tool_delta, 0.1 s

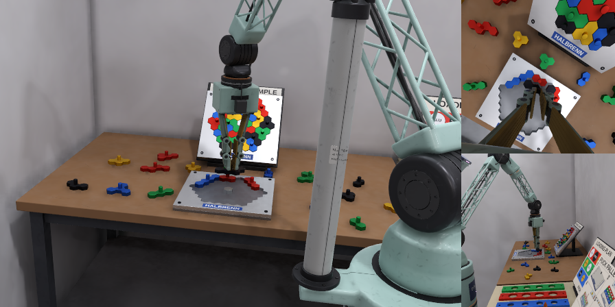R 30 526 1398, -1 100 0, 95 1 30, 11. Base. Camera 609, 2 34 94, 100 -5 0

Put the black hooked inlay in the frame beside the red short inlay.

R500500502500500500489 B500500500
